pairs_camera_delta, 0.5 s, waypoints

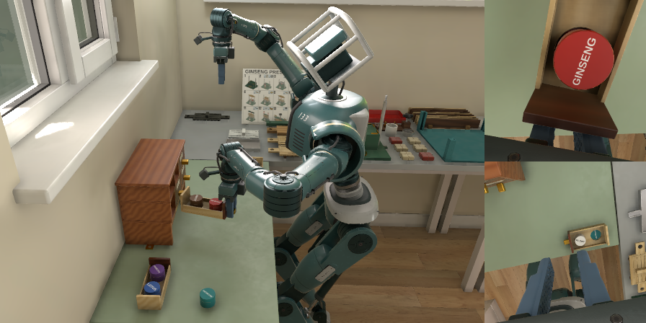R -74 -295 1440, -2 88 47, 3 -47 88, 27. L -34 158 1271, -1 88 47, 29 -45 85, 17. Base. Camera 851, 1 -88 -47

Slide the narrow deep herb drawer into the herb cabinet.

R: position x=+0 y=+0 z=+0 | L: position x=-13 y=-1 z=-2 rotation rx=+0.3 ry=-13.7 rz=-7.0 grip=-9
